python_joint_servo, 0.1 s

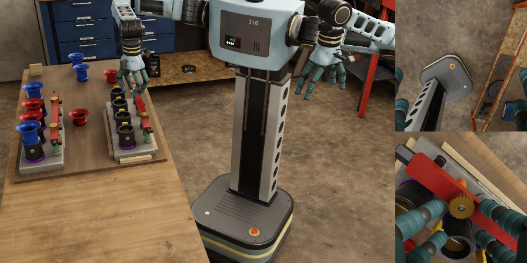R joints 106 74 -104 123 -88 87 142, 409 -287 983, 6 -1 -100, 7 100 0, 34, tips 18 -25 131, 19 26 131, -19 23 131, -19 -23 131. L joints 126 82 -95 117 -71 114 9, 355 353 1133, 0 0 -100, 87 -50 0, 112, tips 19 66 131, 19 -66 131, -19 -66 131, -19 66 131. Torso joints 695. Base. Camera 1500 612 1702, -73 -42 -54, -50 86 1
right.servo_j([1.853, 1.300, -1.809, 2.144, -1.542, 1.519, 2.480])
right.gripper.move(0.034)
right.move_thumb(0.018, -0.025, 0.131)
right.move_index(0.019, 0.026, 0.131)
right.move_middle(-0.019, 0.023, 0.131)
right.move_ring(-0.019, -0.023, 0.131)
left.servo_j([2.201, 1.439, -1.664, 2.050, -1.232, 1.993, 0.160])
left.gripper.move(0.112)
left.move_thumb(0.019, 0.066, 0.131)
left.move_index(0.019, -0.066, 0.131)
left.move_middle(-0.019, -0.066, 0.131)
left.move_ring(-0.019, 0.066, 0.131)
torso.move(0.695)
base.move(0.000, 0.000, 0.000)

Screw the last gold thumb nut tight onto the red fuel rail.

right.servo_j([1.848, 1.299, -1.800, 2.147, -1.505, 1.491, 1.837])
right.move_middle(-0.019, 0.024, 0.131)
right.move_ring(-0.019, -0.024, 0.131)
left.servo_j([2.202, 1.438, -1.664, 2.049, -1.232, 1.994, 0.160])
